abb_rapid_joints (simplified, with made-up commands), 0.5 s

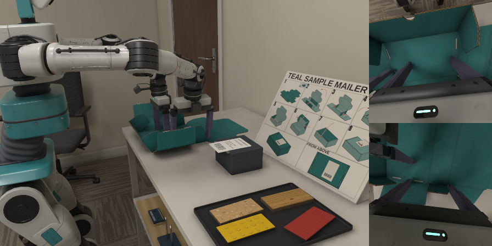R joints 89 25 -108 69 103 -68 132, 553 -132 29, -2 14 -99, 100 -1 -2, 128. L joints 87 8 -107 77 91 -72 68, 480 8 15, 1 0 -100, 2 100 0, 127. Torso joints 359. Base. Camera 146 -1130 462, 34 88 -33, 93 -37 -5
T_ROB_R: MoveAbsJ [88.6,24.8,-107.6,69.3,102.7,-67.8,132.3], v10, fine, tool0;
T_ROB_R: g_MoveTo 127.9;
T_ROB_L: MoveAbsJ [87.3,8.1,-107.3,76.5,91.4,-72.2,67.5], v10, fine, tool0;
T_ROB_L: g_MoveTo 127.2;
Set_torso [359.0];
Set_base [0.0,0.0,0.0];

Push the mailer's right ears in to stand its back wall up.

T_ROB_R: MoveAbsJ [88.5,24.5,-107.4,68.4,103.0,-68.2,131.7], v10, fine, tool0;
T_ROB_L: MoveAbsJ [85.5,7.4,-108.3,75.0,90.5,-70.7,67.1], v20, fine, tool0;
T_ROB_L: g_MoveTo 127.6;
Set_torso [357.2];
Set_base [0.1,-0.1,0.0];
